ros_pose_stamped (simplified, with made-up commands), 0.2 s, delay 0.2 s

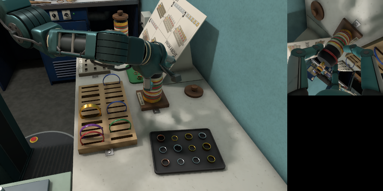R 612 -151 954, 17 57 -80, -95 -13 -30, 65, tips 0 -44 153, 29 17 151, -38 22 153. Base. Camera 536 -700 1325, 7 76 -64, 100 -8 1
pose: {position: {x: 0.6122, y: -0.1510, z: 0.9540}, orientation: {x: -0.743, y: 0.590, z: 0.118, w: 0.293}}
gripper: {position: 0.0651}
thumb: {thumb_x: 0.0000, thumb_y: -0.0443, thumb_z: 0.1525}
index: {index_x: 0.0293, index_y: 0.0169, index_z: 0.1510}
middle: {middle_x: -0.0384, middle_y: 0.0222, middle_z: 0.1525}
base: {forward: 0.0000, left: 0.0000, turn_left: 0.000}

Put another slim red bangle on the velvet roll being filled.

pose: {position: {x: 0.6123, y: -0.1510, z: 0.9369}, orientation: {x: -0.743, y: 0.591, z: 0.117, w: 0.292}}
gripper: {position: 0.0670}
thumb: {thumb_x: 0.0000, thumb_y: -0.0454, thumb_z: 0.1525}
index: {index_x: 0.0303, index_y: 0.0179, index_z: 0.1510}
middle: {middle_x: -0.0399, middle_y: 0.0234, middle_z: 0.1528}
